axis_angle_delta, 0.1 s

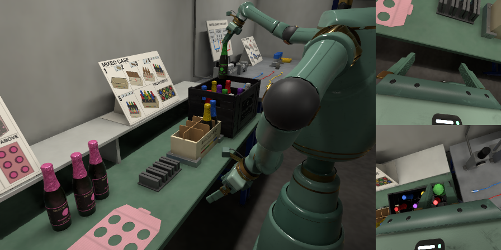R 633 -495 451, 55 -1 -84, -3 -100 -1, 30. L 280 368 84, 64 0 -77, 0 -100 0, 110. Base. Camera 41 994 610, 45 -79 -41, -87 -50 1

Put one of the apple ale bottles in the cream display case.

right position: -1.2 3.9 3.0; rotation: 0.04 -0.25 0.97 2.2; gripper: 0.0
left position: 0.0 0.0 0.0
